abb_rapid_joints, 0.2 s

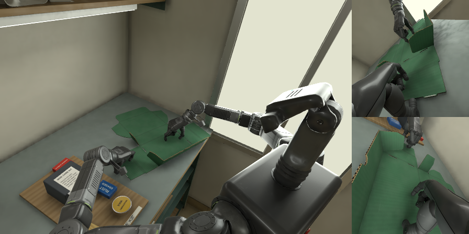R joints 70 38 -73 75 97 -57 -43, 557 -146 863, 2 2 -100, 34 94 3, 41, tips 11 11 119, 15 89 122, 7 44 74, -10 41 66, -22 39 60. L joints 58 45 -64 86 97 -49 -46, 528 150 852, 11 -16 -98, -36 91 -19, 28, tips 15 -17 107, 16 -77 107, 6 -44 74, -10 -40 66, -22 -39 60. Torso joints 289. Base. Camera -60 447 1621, 59 -56 -58, -60 -79 14
T_ROB_R: MoveAbsJ [70.2,38.0,-73.4,75.0,97.3,-57.1,-43.1], vmax, fine, tool0;
T_ROB_R: g_MoveTo 40.9;
T_ROB_R: Set_thumb [10.8,10.7,118.7];
T_ROB_R: Set_index [14.6,89.3,122.0];
T_ROB_R: Set_middle [6.6,43.9,74.2];
T_ROB_R: Set_ring [-9.6,40.5,65.9];
T_ROB_R: Set_little [-21.5,39.3,59.8];
T_ROB_L: MoveAbsJ [58.2,45.2,-64.0,85.7,97.1,-48.9,-45.9], vmax, fine, tool0;
T_ROB_L: g_MoveTo 28.3;
T_ROB_L: Set_thumb [14.7,-16.8,106.7];
T_ROB_L: Set_index [16.3,-76.7,107.3];
T_ROB_L: Set_middle [6.2,-43.5,74.5];
T_ROB_L: Set_ring [-9.8,-40.1,66.0];
T_ROB_L: Set_little [-21.6,-39.1,59.8];
Set_torso [289.3];
Set_base [0.0,0.0,0.0];

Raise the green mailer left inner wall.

T_ROB_R: MoveAbsJ [69.8,37.2,-74.2,74.0,96.6,-57.4,-43.2], vmax, fine, tool0;
T_ROB_R: g_MoveTo 44.6;
T_ROB_R: Set_thumb [10.9,10.7,119.8];
T_ROB_R: Set_index [15.6,96.3,123.0];
T_ROB_R: Set_middle [6.6,43.9,74.3];
T_ROB_R: Set_ring [-9.6,40.6,66.0];
T_ROB_R: Set_little [-21.4,39.3,59.8];
T_ROB_L: MoveAbsJ [57.9,44.0,-64.4,85.4,96.4,-48.2,-45.3], vmax, fine, tool0;
T_ROB_L: g_MoveTo 28.5;
T_ROB_L: Set_thumb [15.8,-16.7,106.9];
T_ROB_L: Set_index [16.0,-76.5,106.9];
T_ROB_L: Set_middle [6.2,-43.5,75.3];
T_ROB_L: Set_little [-21.4,-39.1,59.9];
Set_torso [288.4];
Set_base [0.0,0.1,0.0];
